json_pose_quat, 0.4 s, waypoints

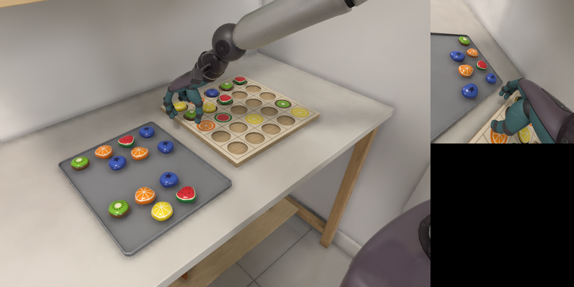R 661 135 813, 0 0 -100, 84 54 0, 56, tips 15 11 125, 24 82 125, 6 82 125, -10 41 65, -22 39 58. Camera 53 424 1256, 66 -41 -62, -53 -85 0
{"arm": {"position": [0.661, 0.135, 0.813], "rotation": [0.001, 0.478, 0.878, 0.000], "gripper": 0.056, "thumb": [0.015, 0.011, 0.125], "index": [0.024, 0.082, 0.125], "middle": [0.006, 0.082, 0.125], "ring": [-0.010, 0.041, 0.065], "little": [-0.022, 0.039, 0.058]}}

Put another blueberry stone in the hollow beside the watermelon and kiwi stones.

{"arm": {"position": [0.630, 0.211, 0.800], "rotation": [0.001, 0.536, 0.844, 0.002], "ring": [-0.010, 0.040, 0.066], "little": [-0.021, 0.039, 0.059]}}
